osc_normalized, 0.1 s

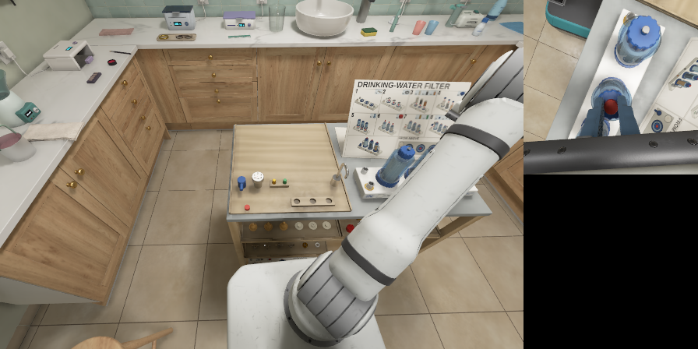R 424 -470 213, -11 24 -97, 91 42 0, 18. Base. Camera -2 142 702, 60 -6 -80, -10 -100 0

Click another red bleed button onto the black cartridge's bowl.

[0.000, 0.000, -0.006, 0.000, 0.000, 0.000, 0.50, 0.000, 0.000, 0.000]
